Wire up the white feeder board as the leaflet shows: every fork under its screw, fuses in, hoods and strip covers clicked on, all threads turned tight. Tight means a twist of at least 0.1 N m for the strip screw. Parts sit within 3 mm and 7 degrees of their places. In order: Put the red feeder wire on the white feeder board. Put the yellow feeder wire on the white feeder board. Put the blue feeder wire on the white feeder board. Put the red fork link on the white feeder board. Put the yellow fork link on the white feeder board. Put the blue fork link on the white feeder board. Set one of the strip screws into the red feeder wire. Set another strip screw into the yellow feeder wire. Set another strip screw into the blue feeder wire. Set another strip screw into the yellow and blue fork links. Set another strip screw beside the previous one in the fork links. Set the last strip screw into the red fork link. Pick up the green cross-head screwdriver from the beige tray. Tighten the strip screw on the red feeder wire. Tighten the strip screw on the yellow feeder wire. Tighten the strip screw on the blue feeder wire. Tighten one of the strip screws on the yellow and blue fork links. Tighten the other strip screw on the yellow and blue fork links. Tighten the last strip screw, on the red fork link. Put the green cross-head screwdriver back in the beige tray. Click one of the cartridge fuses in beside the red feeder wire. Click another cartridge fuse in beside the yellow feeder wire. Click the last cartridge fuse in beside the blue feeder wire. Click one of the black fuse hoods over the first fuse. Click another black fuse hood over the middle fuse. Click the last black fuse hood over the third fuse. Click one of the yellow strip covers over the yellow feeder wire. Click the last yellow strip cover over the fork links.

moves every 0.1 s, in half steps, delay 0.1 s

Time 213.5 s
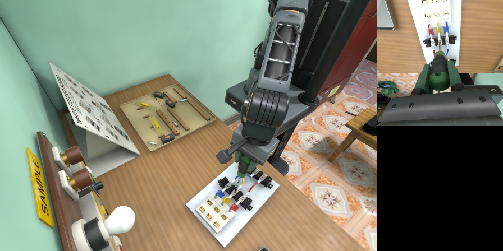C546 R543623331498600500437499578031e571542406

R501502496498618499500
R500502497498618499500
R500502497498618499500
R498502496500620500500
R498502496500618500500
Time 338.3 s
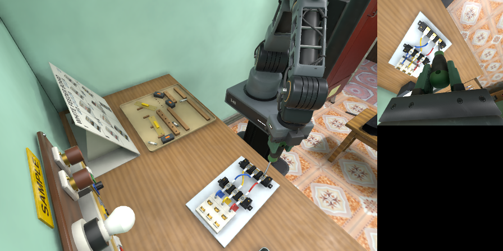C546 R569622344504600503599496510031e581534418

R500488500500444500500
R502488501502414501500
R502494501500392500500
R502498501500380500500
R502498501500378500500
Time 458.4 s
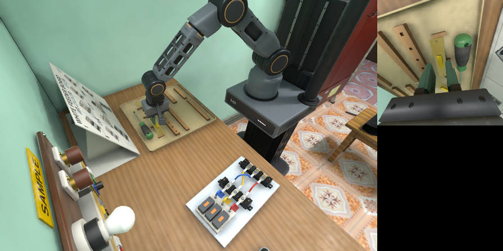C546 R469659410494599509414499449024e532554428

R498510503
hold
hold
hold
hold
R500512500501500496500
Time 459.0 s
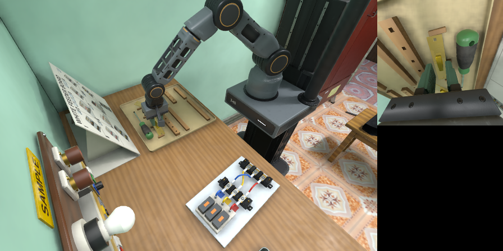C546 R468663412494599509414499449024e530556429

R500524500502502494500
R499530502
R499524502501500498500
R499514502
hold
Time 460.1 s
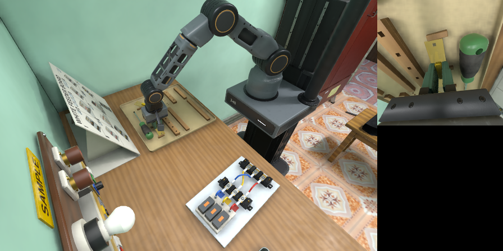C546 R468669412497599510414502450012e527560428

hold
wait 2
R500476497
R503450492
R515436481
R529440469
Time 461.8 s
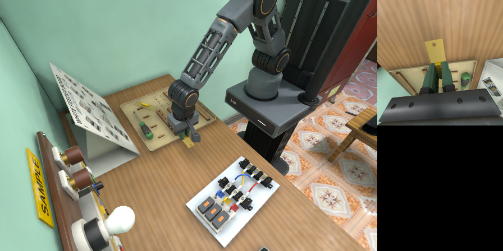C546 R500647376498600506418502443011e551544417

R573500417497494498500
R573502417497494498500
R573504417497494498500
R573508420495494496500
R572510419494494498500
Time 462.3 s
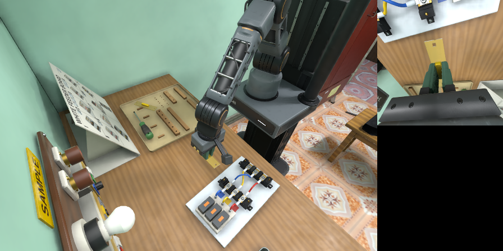C546 R520647355499600504422501438011e559545408

R572514419496494499500
R571518420497496498500
R564522428497496498500
R543526450
R523528473
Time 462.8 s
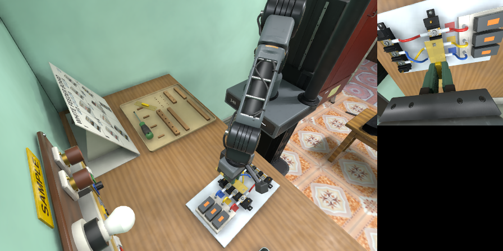C546 R539651334500600501425501434011e565551397

R508518489
hold
R499500502
hold
hold
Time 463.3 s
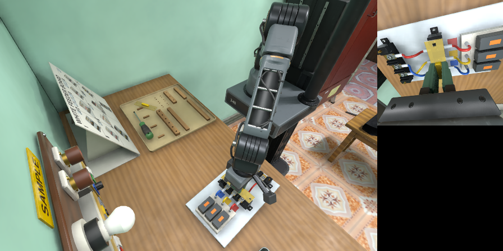C546 R542655331500600500425500434011e566554394

hold
R500510500
R500520500502500501500
R500524500
R500522500
R499520502
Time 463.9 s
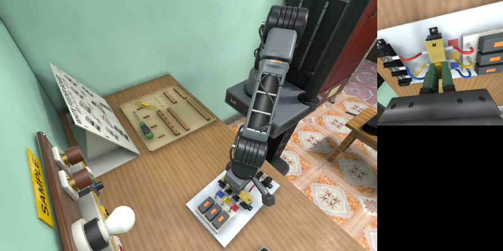C546 R542659331500600501425501434011e565555392

R499518502500500500500
R500516500
R500520500
R500526500
R500530500
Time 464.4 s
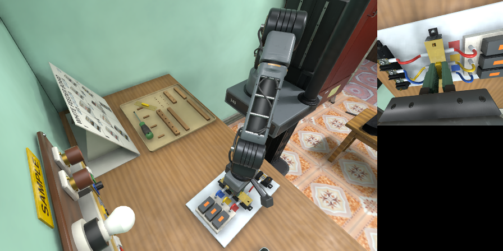C546 R542661331500600500425500434011e565557391

R500530500
hold
hold
R500512500
R500498500
R500494500
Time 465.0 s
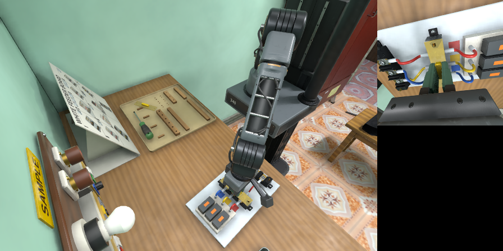C546 R542661331500600500425500434011e565557392

hold
hold
R500494500503500500510
R500494500503500500508
R500494500502500501500
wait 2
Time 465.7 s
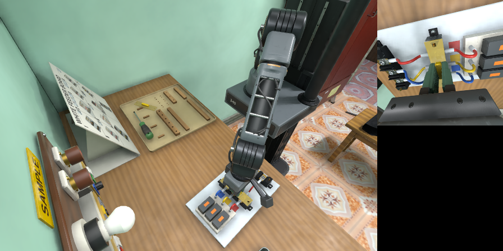C546 R542661331501600500425501434011e565556392

hold
hold
hold
R498478503500500500531
R494458508
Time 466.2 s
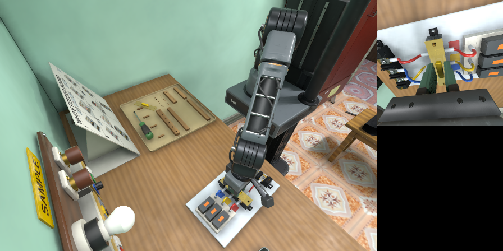C546 R542660331500600501425501434019e565556392

R479458527
R462472549500504500500
R446482567500512500500
R438484581500520500500
R435486586500524500500
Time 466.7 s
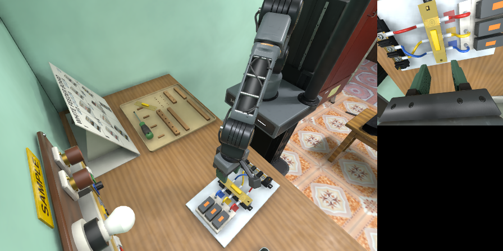C546 R533651342500600500421500438048e563549400

R433488588502526501500
R433492588502528501500
R433494588500528500500
R433494588500528500500
R433494588502526501500
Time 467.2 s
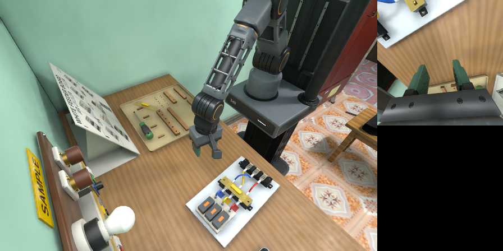C546 R515649365500600500409500459050e557543412

R433498588502526501500
R432498586500528500500
R432500586500528500500
R432500586502528501500
R433504588502526501500
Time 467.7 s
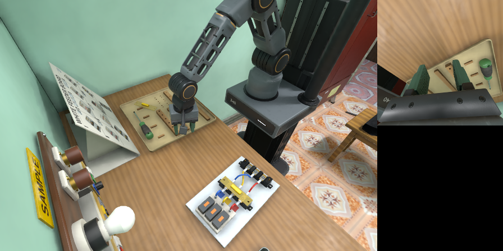C546 R497648388500600500401500483050e551542423

R433504588502526501500
R432506586502528501500
R432506586500528500500
R433510588500526500500
R433512588502526501500
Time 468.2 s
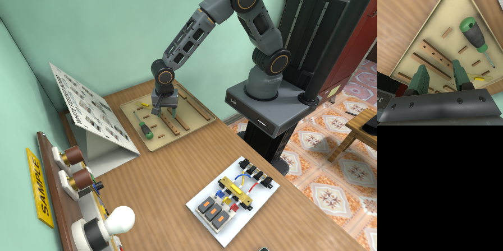C546 R479649411500600500400500508050e542544432

R432514586502528501500
R433516585502528501500
R435522586502528501500
R436528584502526501500
R435536582500522503500
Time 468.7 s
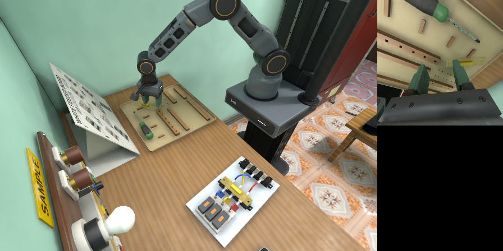C546 R462654433500600500406500533050e531552441

R440542575499516502500
R459544554500508500500
R477542530
R490526510
R496510502
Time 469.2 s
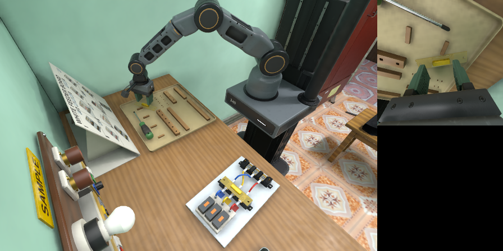C546 R450665448500600500409500542050e520565448

hold
hold
hold
R500512500502500501500
R501524498503500502500
R501528498
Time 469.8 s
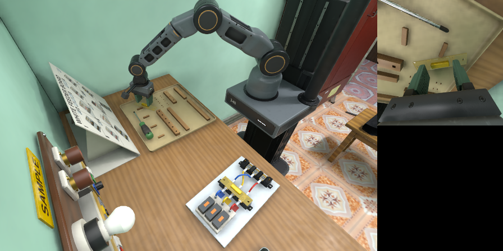C546 R450667448499600501409499542050e519566448

R500524500
hold
R500504500
hold
R500500500500500500460
R500500500500500500460
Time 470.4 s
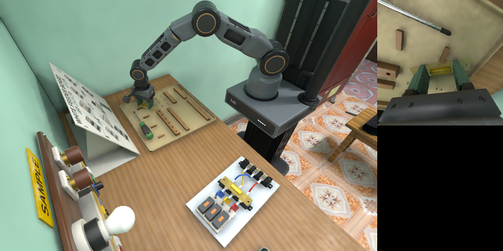C546 R450670448499600502409498542050e518569448

R500500500500500500460
hold
hold
R500500500500500500460
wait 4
R500474500
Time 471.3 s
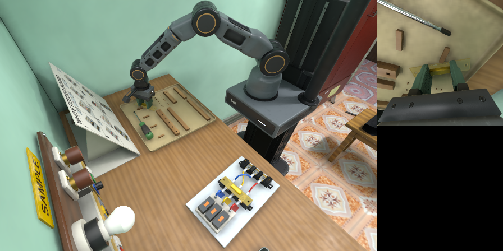C546 R450671448499600502409498542039e518569448

R504448495
R521436483
R538442466500502500500
R556448450500504500500
R571456436498506499500
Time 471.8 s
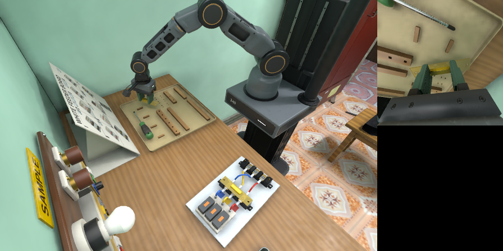C546 R454659444498600502409498542039e524560446

R582466429500508497500
R583474427500510497500
R584478426498510499500
R584482426498510499500
R584486426500510497500
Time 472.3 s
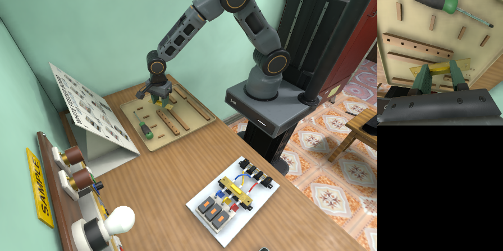C546 R475650426498600502413498549039e539545439

R582490425501510498500
R585492424500510500500
R585494424498510499500
R584494426498510499500
R585496424498510499500
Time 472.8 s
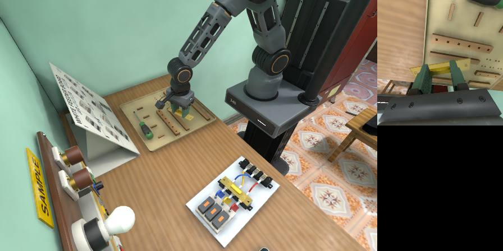C546 R497647407499600502418498557039e552538432

R585498424498510499500
R584500423498510499500
R584502423500510497500
R585502424500510497500
R585504424498510499500
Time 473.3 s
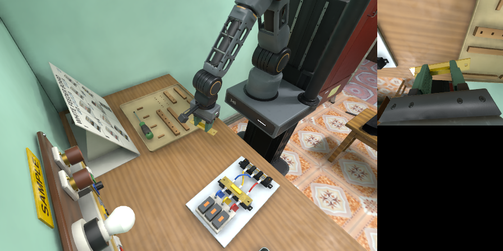C546 R520647388499600502423498564039e563535426

R585504424498510499500
R585508424498510499500
R585508421498510499500
R584510423498510499500
R582514425500508497500
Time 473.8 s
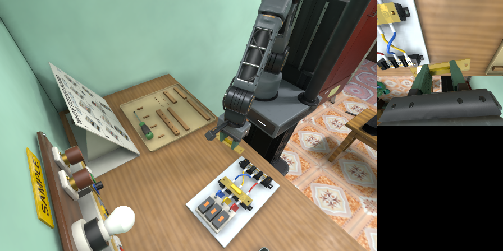C546 R542648368499600502429498571039e570536418

R581516426500506497500
R575520431498506499500
R555526451
R532528471
R512518487
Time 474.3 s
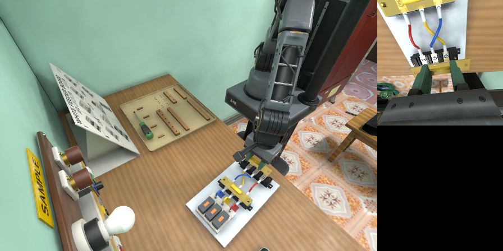C546 R562653351500600502433499575039e576541407

R504506495
hold
hold
R499512502
R499522502
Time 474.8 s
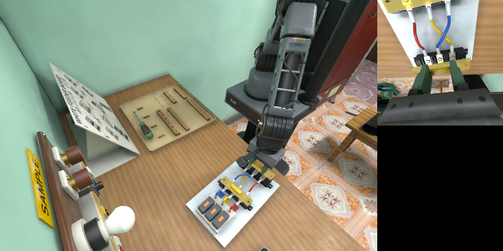C546 R564655350500600501433499575039e576542404

R499526502
R500522500
R500518500
R500518500
R499516502
